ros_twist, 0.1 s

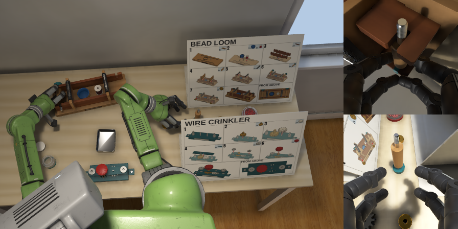R 463 -324 91, -15 -70 -70, -98 20 1, 40, tips 18 -28 147, 18 28 147, -18 28 147, -18 -28 146. L 690 123 60, 71 -42 -57, 2 82 -58, 16, tips 18 16 146, 18 -16 146, -18 -8 144, -18 3 142. Base. Camera -61 -158 1469, 36 -9 -93, -25 -97 0

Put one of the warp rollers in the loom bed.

right_twist: {linear: {x: 0.001, y: -0.035, z: -0.028}, angular: {x: 0.00, y: 0.00, z: 0.00}}
right_gripper: {position: 0.039}
right_thumb: {thumb_x: 0.000, thumb_y: 0.000, thumb_z: 0.000}
right_index: {index_x: 0.000, index_y: 0.000, index_z: 0.000}
right_middle: {middle_x: 0.000, middle_y: 0.000, middle_z: 0.000}
right_ring: {ring_x: 0.000, ring_y: 0.000, ring_z: 0.000}
left_twist: {linear: {x: 0.000, y: 0.000, z: 0.000}, angular: {x: 0.00, y: 0.00, z: 0.00}}
left_gripper: {position: 0.001}
left_thumb: {thumb_x: 0.000, thumb_y: 0.050, thumb_z: 0.020}
left_index: {index_x: 0.000, index_y: -0.070, index_z: 0.030}
left_middle: {middle_x: 0.000, middle_y: -0.042, middle_z: 0.013}
left_ring: {ring_x: 0.000, ring_y: 0.025, ring_z: 0.005}
cmd_vel: {linear: {x: 0.000, y: 0.000}, angular: {z: 0.00}}
